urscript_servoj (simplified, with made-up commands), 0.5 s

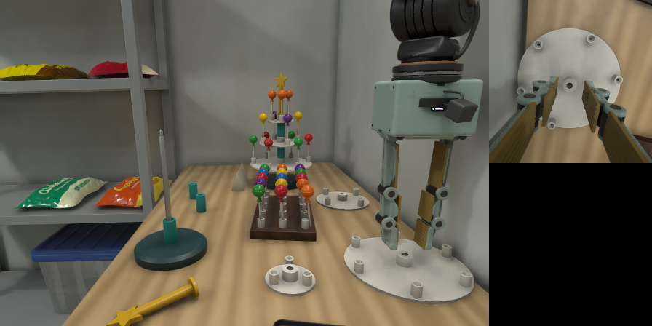R joints 55 67 67 1 47 -55, 597 -801 63, 0 2 -100, 0 100 2, 42. Torso joints 221. Base. Camera 125 -542 296, 97 1 -23, 0 -100 -3
servoj([0.9573, 1.1779, 1.1611, 0.0120, 0.8192, -0.9621])
rq_move(195)
set_torso([0.221])
set_base([0.000, 0.000, 0.0000])

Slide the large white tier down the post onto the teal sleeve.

servoj([0.9542, 1.1806, 1.1784, 0.0053, 0.7800, -0.9549])
set_base([0.000, 0.000, -0.0002])
